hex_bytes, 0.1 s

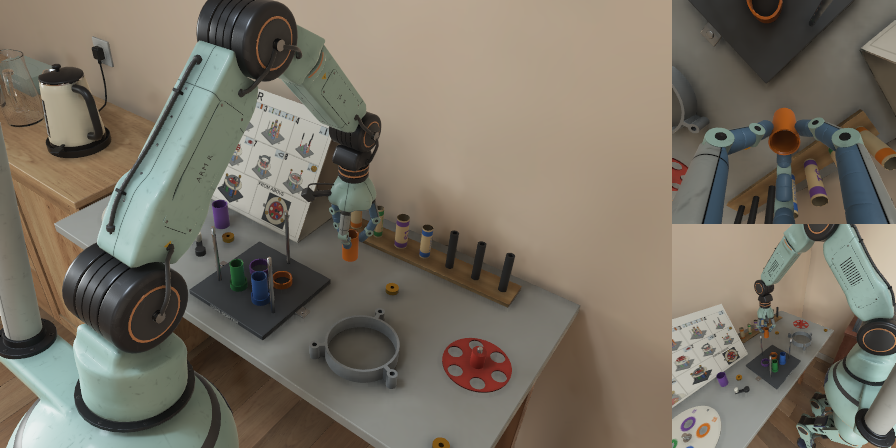R 41 749 972, 0 100 0, 33 0 94, 28, tips 0 -22 146, 20 11 146, -19 11 146. Base. Camera 847, 1 59 80, 100 -1 0

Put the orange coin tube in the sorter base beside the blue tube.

8D27647377FC7FF768E8B80080F7F680080080080F7F77F4800800800
